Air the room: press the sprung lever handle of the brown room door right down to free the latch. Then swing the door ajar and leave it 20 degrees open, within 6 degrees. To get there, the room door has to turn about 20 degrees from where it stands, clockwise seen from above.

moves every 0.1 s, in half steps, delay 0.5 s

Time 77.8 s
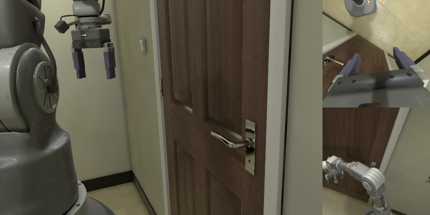C515 R454531454500600500410500544094e451432379

hold
R514510496499496494500
R534530491494492483500
R562550485489486471500
R580568481486482462500
R593576480483480457500
R601578477482478452500
R602578479482476452500
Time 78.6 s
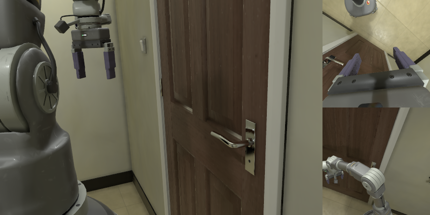C515 R454532453501600500410501544094e451432380

R605578480484476451500
R605576480484476451500
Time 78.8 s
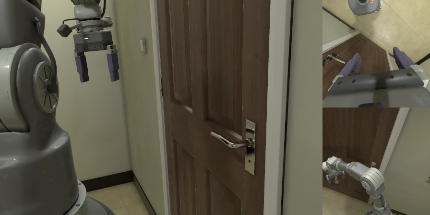C515 R459536452509600497409509540094e451434383

R609574482483476449500
R607570483481476451500
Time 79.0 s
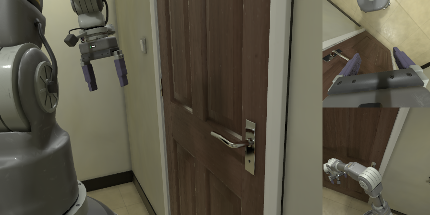C515 R464540451517598494409518536094e450435385

R609568486481476451500
R610564488481476451500
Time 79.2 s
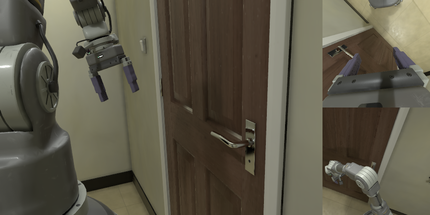C515 R474547449532594490410533528094e449439392

R614560490484476451500
R609552494485476453500
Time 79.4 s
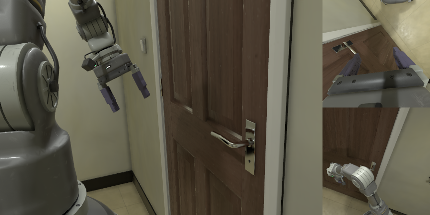C515 R480552448541591489412542523094e448440394

R600542499485478457500
R578530501489482467500
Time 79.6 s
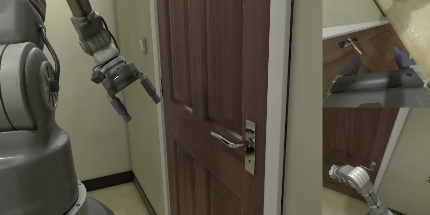C515 R488557447553584488417554516094e445444400

hold
hold
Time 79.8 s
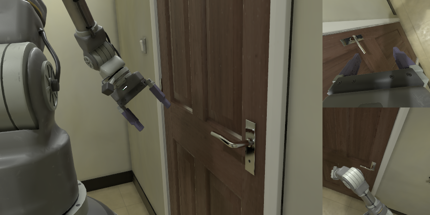C515 R496562446563576487424565508094e442450406

hold
hold
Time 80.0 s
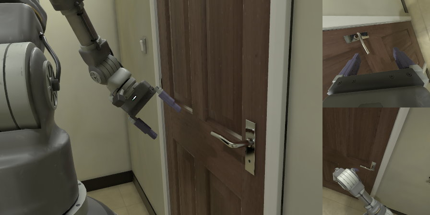C515 R504567445573567488432574501094e439457412

R502500499
hold
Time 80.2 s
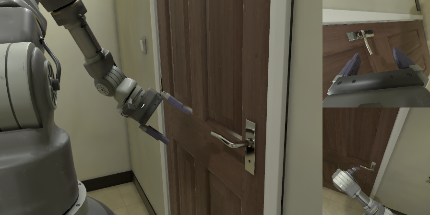C515 R512570446581558490441581493094e436465418

hold
R533510501498492489480
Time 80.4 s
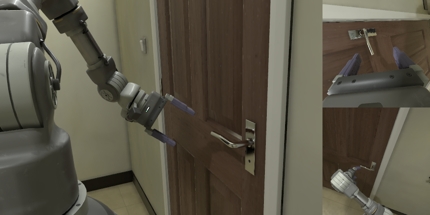C515 R514571446582556491444582492094e435466418

R567522506496484482460
R604534508494476471460
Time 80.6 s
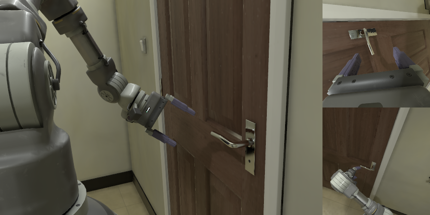C515 R514571446583556491444582492094e435466418

R621540512493472466460
R620538511494472468473
R605534510495476473500
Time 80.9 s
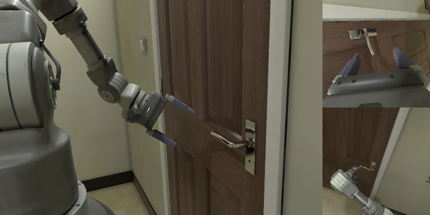C515 R515571446583555491444583492094e435467419

R581526506496482482500
R559520504
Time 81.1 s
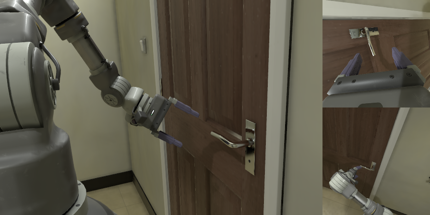C515 R522573446587549495450586488066e433473422

R534512502
hold
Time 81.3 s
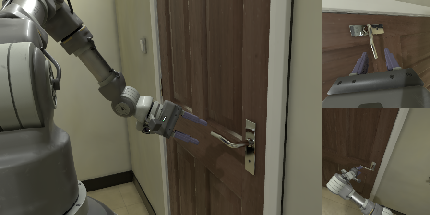C515 R531576447591541500459590483039e432484427

R507502500
R503500501500500500461
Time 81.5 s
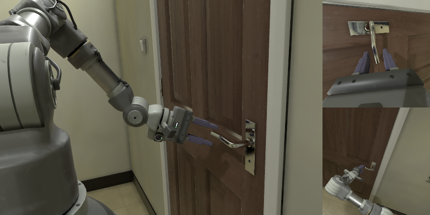C515 R537578448593537504465591480039e432489428

hold
hold
